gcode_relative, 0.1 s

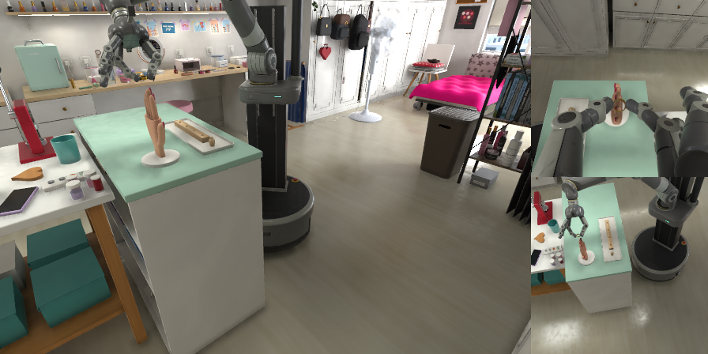R 709 -248 1095, 49 43 -76, 68 -73 3, 19, tips 0 -22 176, 30 105 170, 0 20 178, -30 106 171. Camera 1549 259 1238, -87 -15 -48, -16 99 -2

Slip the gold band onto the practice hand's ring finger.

G91 G1 X0.2 Y-0.1 Z-0.9 A0.0 B0.0 C0.0 S4.1
